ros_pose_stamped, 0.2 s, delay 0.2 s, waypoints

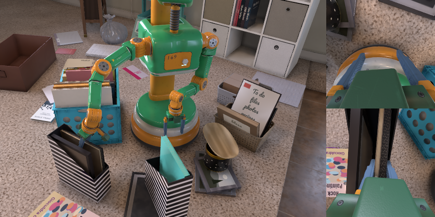R 285 -484 267, -31 -27 -91, -67 75 0, 25. L 226 -31 184, 0 0 -100, 0 -100 0, 80. Camera 1236 -441 1159, -76 26 -60, 29 95 4
right_pose: {position: {x: 0.2846, y: -0.4843, z: 0.2674}, orientation: {x: 0.349, y: -0.914, z: 0.072, w: 0.195}}
right_gripper: {position: 0.0251}
left_pose: {position: {x: 0.2257, y: -0.0314, z: 0.1836}, orientation: {x: -1.000, y: 0.000, z: 0.001, w: 0.001}}
left_gripper: {position: 0.0800}

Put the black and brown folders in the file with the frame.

right_pose: {position: {x: 0.2852, y: -0.4841, z: 0.2676}, orientation: {x: 0.349, y: -0.915, z: 0.071, w: 0.191}}
right_gripper: {position: 0.0351}
left_pose: {position: {x: 0.2255, y: -0.0314, z: 0.1844}, orientation: {x: -1.000, y: 0.000, z: 0.000, w: 0.001}}
